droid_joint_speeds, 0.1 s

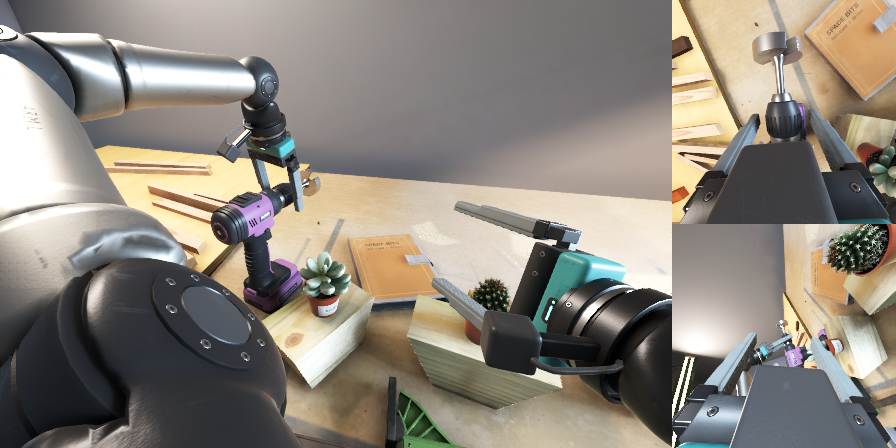R joints 59 11 -64 127 -142 55 -43, 305 233 287, 26 93 -25, -34 -15 -93, 80. L joints 40 118 -49 93 104 -71 10, 243 598 211, 17 19 -97, 46 -88 -9, 72. Torso joints 386. Camera 56 77 478, 44 73 -52, 86 -52 0

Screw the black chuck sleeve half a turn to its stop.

[0.00, 0.01, 0.00, 0.01, 0.00, 0.00, 0.00, 0.00, -0.40, 0.09, 0.28, 0.47, -0.68, -0.02, 0.62, 0.10, 0.000]
